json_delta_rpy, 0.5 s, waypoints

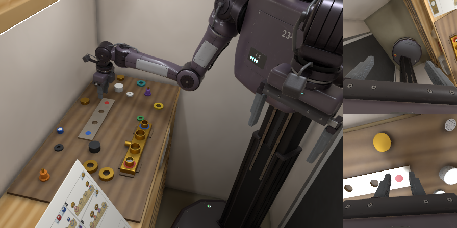R 368 -589 65, 5 -7 -100, -76 -65 1, 37. L 355 236 480, 0 -1 -100, 20 -98 0, 110. Base. Camera 769 433 809, -49 -63 -61, -83 54 11

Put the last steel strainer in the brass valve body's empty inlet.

{"right": {"position": {"x": -1.1, "y": -7.2, "z": -3.9}, "rotation": {"roll": 0.6, "pitch": -0.1, "yaw": 0.0}}, "left": {"position": {"x": -1.9, "y": -10.4, "z": 2.0}, "rotation": {"roll": 0.7, "pitch": -0.1, "yaw": -0.1}}, "base": {"forward": -16.4, "left": -77.7, "turn_left": 0.0}}
